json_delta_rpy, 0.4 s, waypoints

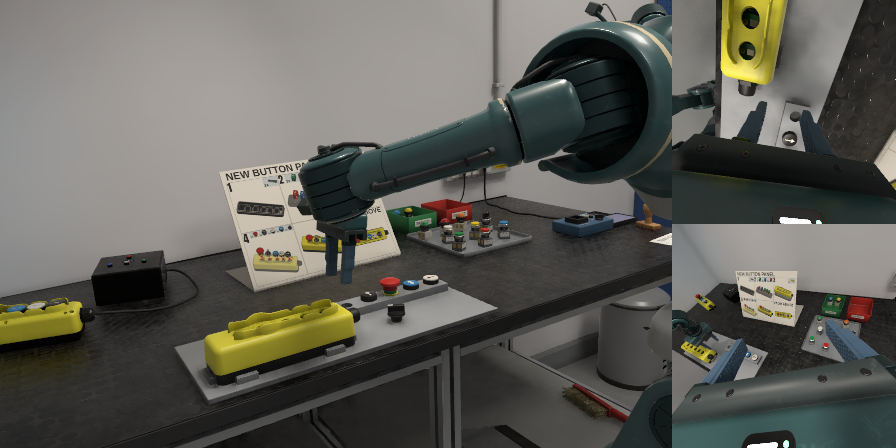R 428 -273 435, 82 35 -44, 39 -92 -1, 110. L 517 252 110, 2 13 -99, 99 -15 0, 47. Base. Camera -307 857 459, 78 -58 -24, -60 -79 -7

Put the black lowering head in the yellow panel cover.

{"left": {"position": {"x": 20.9, "y": -86.2, "z": -34.4}, "rotation": {"roll": -7.7, "pitch": 1.1, "yaw": -0.1}}, "base": {"forward": 0.2, "left": 0.0, "turn_left": 0.0}}
